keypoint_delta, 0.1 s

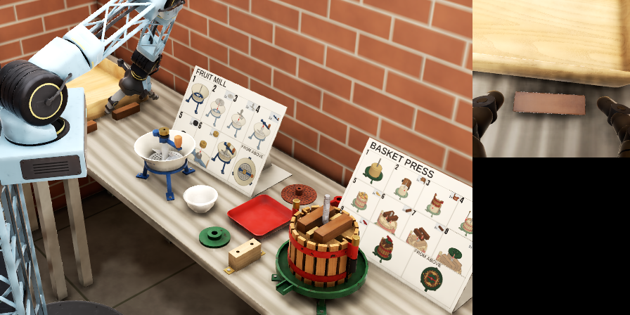R -409 1163 2251, -38 83 41, 71 -2 70, 130, tips 0 -78 176, 30 124 157, 0 75 178, -30 119 162. Base. Camera 1218, 0 53 85, 100 0 0

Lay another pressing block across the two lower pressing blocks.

R500514500496500497503499504t500500500i500500501m500500500r500506494 B500500500
